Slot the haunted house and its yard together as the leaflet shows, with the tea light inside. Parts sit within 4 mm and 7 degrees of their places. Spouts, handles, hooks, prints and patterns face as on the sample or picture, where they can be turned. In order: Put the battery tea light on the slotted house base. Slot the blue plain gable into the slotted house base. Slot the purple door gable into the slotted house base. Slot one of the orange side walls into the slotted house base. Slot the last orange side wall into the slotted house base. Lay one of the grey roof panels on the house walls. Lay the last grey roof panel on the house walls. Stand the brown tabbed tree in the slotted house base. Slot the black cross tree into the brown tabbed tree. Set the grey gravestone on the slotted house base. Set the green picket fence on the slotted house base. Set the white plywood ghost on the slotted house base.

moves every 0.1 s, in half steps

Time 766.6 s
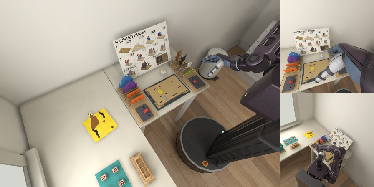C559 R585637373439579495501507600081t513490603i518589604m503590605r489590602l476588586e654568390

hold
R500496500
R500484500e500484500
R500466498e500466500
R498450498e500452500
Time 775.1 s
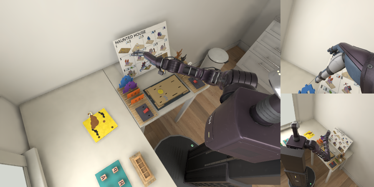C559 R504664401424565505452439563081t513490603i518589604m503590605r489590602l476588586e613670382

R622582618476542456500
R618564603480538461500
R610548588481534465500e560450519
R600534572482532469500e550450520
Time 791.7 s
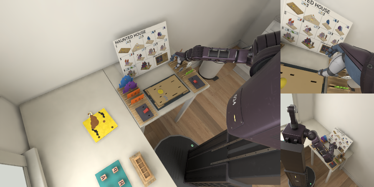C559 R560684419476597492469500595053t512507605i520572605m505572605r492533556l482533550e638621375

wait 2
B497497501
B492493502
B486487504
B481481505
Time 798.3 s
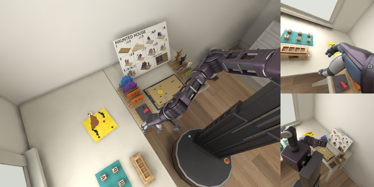C559 R521684306500597475400500500053t513507605i520572605m505572605r492533556l482533550e587621367

hold
hold
hold
hold
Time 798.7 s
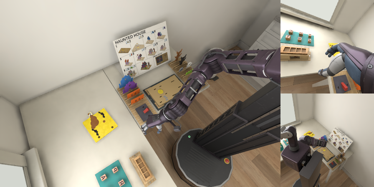C559 R521684306500597474400500499053t513507605i520572605m505572605r492533556l482533550e586621366

hold
B501499500
B506496499
B515490497
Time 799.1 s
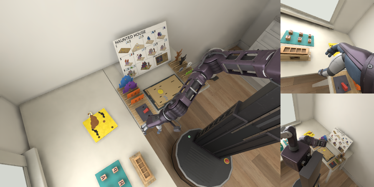C559 R521684306500597474400500499053t513507605i520572605m505572605r492533556l482533550e586621366

B524484495
B532478494
B540473493
B547469492
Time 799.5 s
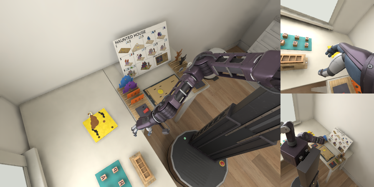C559 R506684302500597474400500501053t513507605i520572605m505572605r492533556l482533550e572621362

B551465491
B555462490
B558460489
B560460489
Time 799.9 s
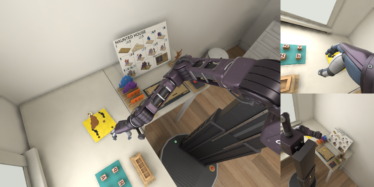C559 R481684297499597474400500504053t513507605i520572605m505572605r492533556l482533550e549621355

B559459489
B557461490
B554463490
B549467491
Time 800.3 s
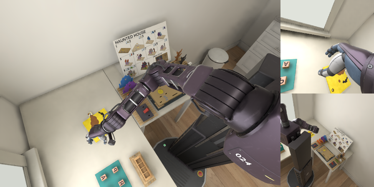C559 R453684292499597475400500507053t513507605i520572605m505572605r492533556l482533550e524621348

B545469492
B538474493
B531479494
B522485496
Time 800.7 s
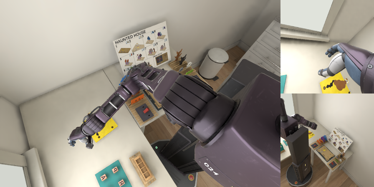C559 R435684289498597475400500509053t513507605i520572605m505572605r492533556l482533550e506621344

B514491498
hold
hold
hold
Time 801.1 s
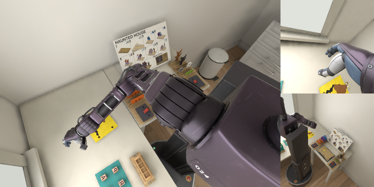C559 R431684288498597475400500509053t513507605i520572605m505572605r492533556l482533550e503621343

hold
hold
hold
hold
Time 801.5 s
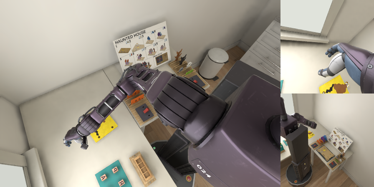C559 R431684289498597475400500509053t513507605i520572605m505572605r492533556l482533550e502621343

hold
hold
Rt500499500i500501500m500498499
Rt500495501i498506501m499486494
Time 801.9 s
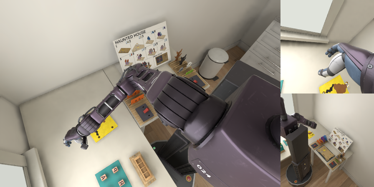C559 R431684289498597475400500509053t512506605i520572605m505572605r492533556l482533550e502621343

Rt500489500i495512500m499470479
Rt500486499i494514499m500469465
Rt500488498i495510498m501482467
Rm501493481
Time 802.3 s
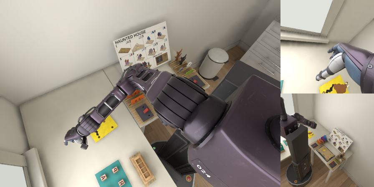C559 R431684289498597475400500509058t512492604i514587604m505538572r492533556l482533550e502621343

hold
Rm500499496
Rt500502501i500498501
R496496499498500502500t500511501i500489501
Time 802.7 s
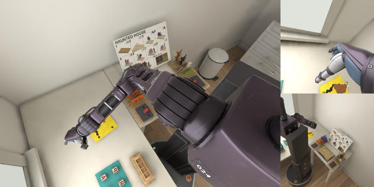C559 R431684289498597475400500509060t512490603i513589604m505537563r492533556l482533550e502621343

R490492500495500503500t500512501i500489501
R479480505491502507500t500511500i500487500
R468468509486504510500i500488500
R453454515480504513500t500506499i500487500
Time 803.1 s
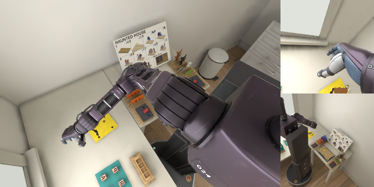C559 R427680290494595469401497511039t512503605i513572605m505537563r492533556l482533550e502620343

R440442519478504515500t500511500i500487500
R430432522475504516500t500512500i500490500
R424428523475506516500t500510500i500495500
R422426522475506516500t500509500i500497500
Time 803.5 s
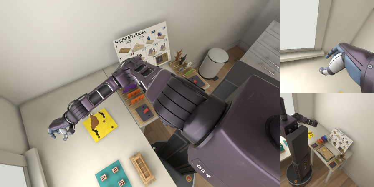C559 R414668294483588455402489514021t512515604i513560605m505537563r492533556l482533550e498614346

R420424522477506517500t500502499i500495499m500500499r500500499
R422424522477504517500t500499500i499499500r500501500
R422424522477504517500t500502500i500498500
R422424522475506516500t501508499i501494499m500500499r500500499l500500499
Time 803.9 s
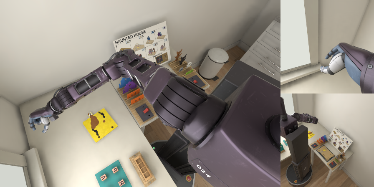C559 R398653298473577442404481520017t512517604i513558605m505537562r492534556l482533550e490606348

R422426522475506516500t500501500i500500501m500500501r500499500l500499500
R424428523475506516500t500501500i500502500l500500501
R426430521477506517500l500500501
R437440517477506517500r500501500
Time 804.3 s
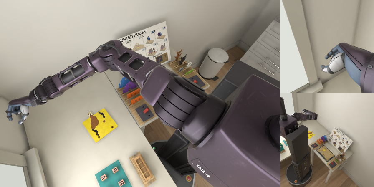C559 R385641302465565433406476526014t513521604i513557605m505536562r492533556l482533550e480595346

R447450514480504515500i499500500
R466466509484504512500
R479476507489502508500
R491486503493502505500
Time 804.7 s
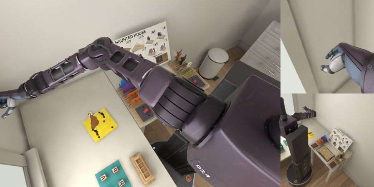C559 R375632304457552426410471532014t513521604i513557605m505537563r492534555l482533550e474591342

hold
hold
hold
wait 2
R505498497
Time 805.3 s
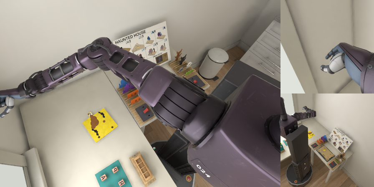C559 R374630305456550425410470533014t513521604i513557605m505537563r492534555l482533550e474591342

R505498495
hold
hold
hold
R502500498
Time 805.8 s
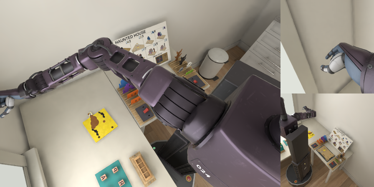C559 R374630304456550425410470533014t513521604i513557605m505537563r492534555l482533550e474591342

R502504498e500510498
R502510498e500516498
R504518499e500524500
R504526499e498526500
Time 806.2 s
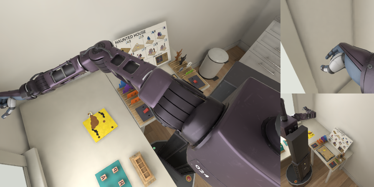C559 R374633305456550425410470533014t513521604i513557605m505537563r492534555l482533550e474594342

R503534496e498534500
R503542496e496542497
R503548496e497546495
R502552498e495546493
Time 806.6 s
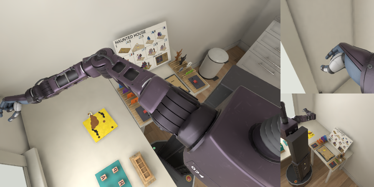C559 R374642305456550425410470533014t513521604i513557605m505537563r492534555l482533550e474602342

R502548498e495544495
R502546498e496544497
R503546496e496544497
R503542496e498544500
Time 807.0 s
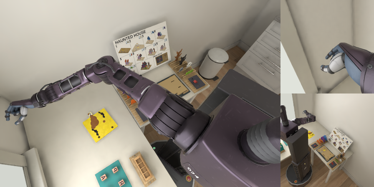C559 R374652305456550425410470533014t513521604i513557605m505537563r492534555l482533550e474611342

R503544496e498546500
R504546499e498546500
R502548498e496548497
R502546498e496546497
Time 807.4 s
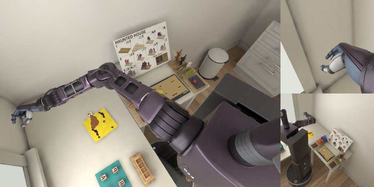C559 R374660305456550425410470533014t513521604i513557605m505537563r492534555l482533550e474620342

R503546496e498546498
R502544498e498544500
R502546498e498546500
R502548498e498548500
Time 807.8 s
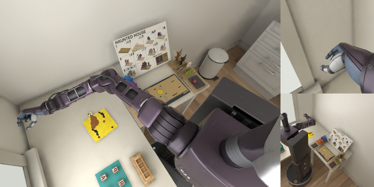C559 R374670305456550425410470533014t513521604i513557605m505537563r492534555l482533550e474630342

R502550498e498550498
R502546498e498548500
R502546498e498546500
R505550497e498548500
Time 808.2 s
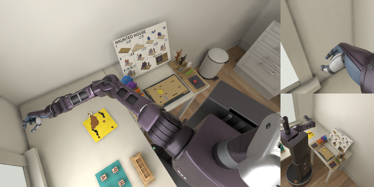C559 R374680305456550425410470533014t513521604i513557605m505537563r492534555l482533550e474639342

R503550496e498550498
R502546498e498548498
R502542498e498544500
R504542499e498544500
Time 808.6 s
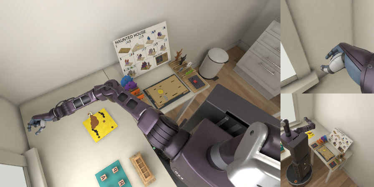C559 R374688305456550425410470533014t513521604i513557605m505537563r492534555l482533550e474649342

R503544496e498544498
R502542498e498542498
R502540498e498540500
R502542498e498542500
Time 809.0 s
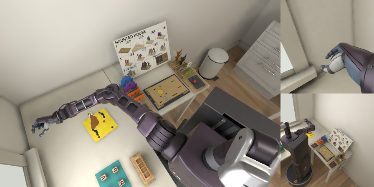C559 R374698305456550425410470533014t513521604i513557605m505537563r492534555l482533550e474657342

R502546498e498546498
R502544498e498544498
R502542498e498542500
R502542498e498544500
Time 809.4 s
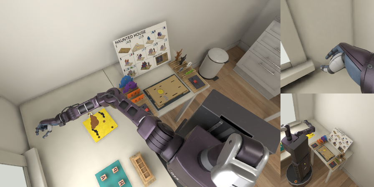C559 R374705305456550425410470533014t513521604i513557605m505537563r492534555l482533550e474666342

R502544498e498546500
R502544498e498546500
R503542496e500546500
R503534496e500540502
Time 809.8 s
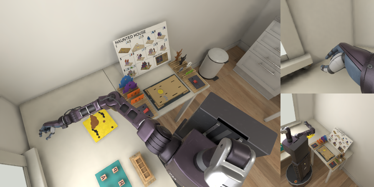C559 R374715304456550425410470533014t513521604i513557605m505537563r492534555l482533550e474675342

R502528498e500532502
R502520498e496524499
R502512498e496512497
hold
